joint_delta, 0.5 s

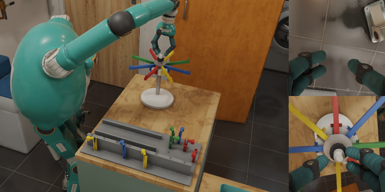R joints 139 51 -111 74 -46 94 80, 494 -148 1178, -9 -2 -100, -78 63 6, 24, tips 0 -21 145, 12 20 147, -12 20 146. L joints 17 39 -89 58 -148 18 -48, 67 331 372, -7 -6 -100, -36 -93 9, 30, tips 0 24 146, 12 -23 147, -12 -23 147. Torso joints 469. Base. Camera 132 -1375 1829, 19 79 -58, 98 -20 5

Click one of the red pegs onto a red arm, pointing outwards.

R518641429523485478667495t500501500i500498500m500498500 L500503504504496502502501t500500500i500500500m500500500 T499 B500500500
